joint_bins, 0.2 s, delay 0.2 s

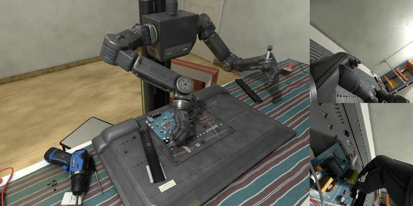R joints 106 52 -125 99 -136 73 -125, 583 -375 74, -5 -59 -80, 100 -9 0, 4, tips 13 27 105, 13 51 105, 5 37 62, -9 33 55, -18 33 50. L joints 31 26 -14 96 97 -47 44, 580 92 212, -9 -99 9, -99 10 4, 81, tips 13 10 103, 18 -89 104, 3 -89 105, -11 -90 102, -24 -88 86. Torso joints 623. Camera 964 -695 604, -68 43 -59, 54 84 -1

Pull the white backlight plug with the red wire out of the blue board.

128 129 128 128 127 127 128 1 129 131 128 128 125 128 128 128 128 128 128 128 128 128 128 128 128 128 128 128 128 128 255 128 128 128 128 128 128 128 128 128 128 128 128 128 128 128 128
